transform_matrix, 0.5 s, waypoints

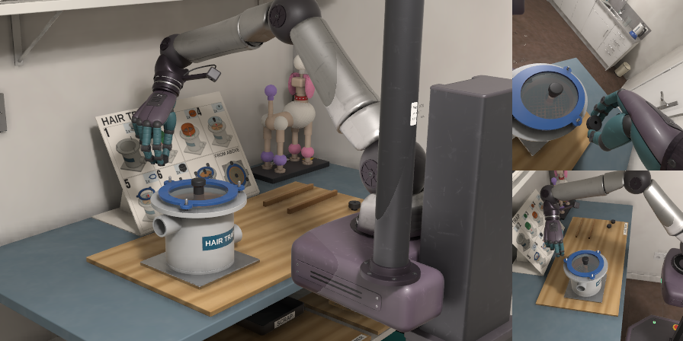R 602 100 228, 0 0 -100, -42 91 0, 22, tips 15 28 124, 24 65 126, 6 64 125, -10 42 56, -22 42 51. Base. Camera -712 1014 685, 71 -64 -29, -67 -74 0
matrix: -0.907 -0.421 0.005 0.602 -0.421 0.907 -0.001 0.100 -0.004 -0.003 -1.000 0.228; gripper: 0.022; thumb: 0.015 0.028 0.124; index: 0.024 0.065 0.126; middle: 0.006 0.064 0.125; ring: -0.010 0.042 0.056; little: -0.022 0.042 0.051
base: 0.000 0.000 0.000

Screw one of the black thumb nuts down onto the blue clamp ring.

matrix: -0.890 -0.456 -0.003 0.578 -0.456 0.890 0.002 0.096 0.002 0.003 -1.000 0.229; gripper: 0.007; thumb: 0.016 0.040 0.121; index: 0.023 0.057 0.124; middle: 0.006 0.060 0.124; ring: -0.011 0.043 0.056; little: -0.021 0.041 0.051
